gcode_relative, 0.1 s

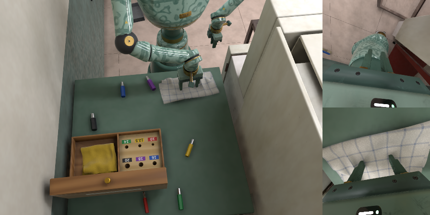R 362 -68 875, 1 0 -100, -17 -99 0, 70. L 39 256 701, 0 0 -100, 99 -16 0, 24. Base. Camera 1073 -476 2086, -47 17 -87, 38 93 -2

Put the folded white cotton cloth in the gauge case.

T1 G91 G1 X0.1 Y-0.1 Z-1.2 A0.0 B0.0 C0.0 S70.3
